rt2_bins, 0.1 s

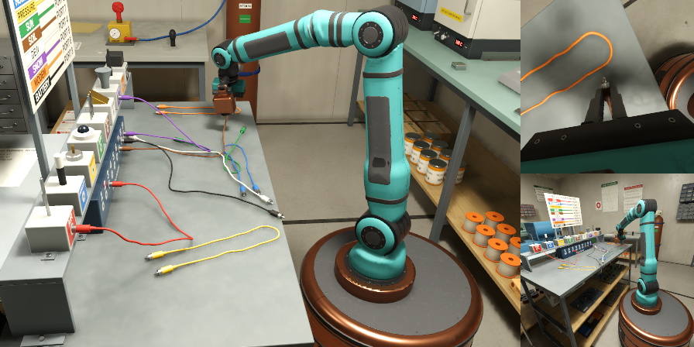R 520 -470 833, -5 -18 -98, -96 27 0, 13. Base. Camera 594 1147 1521, -10 -86 -51, -99 10 4

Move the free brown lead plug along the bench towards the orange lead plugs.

0 128 128 127 127 128 129 255 128 128 128
